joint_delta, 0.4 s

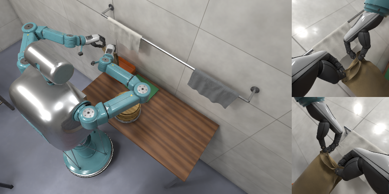R joints 90 25 -85 121 22 -71 78, 501 41 336, 47 24 -85, 75 39 53, 0, tips 17 44 122, 21 59 125, 4 59 124. L joints 88 57 -79 134 29 -60 70, 498 125 348, 49 -21 -85, -78 32 -53, 0, tips 17 -42 123, 21 -56 124, 4 -55 124. Torso joints 366. Base. Camera -130 -669 1372, 42 27 -87, 62 -78 6

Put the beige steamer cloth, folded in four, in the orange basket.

R466496484498453493515500t501512495i500489496m500497499 L462503490498453524507500t501486494i500510496m500503499 B500500500
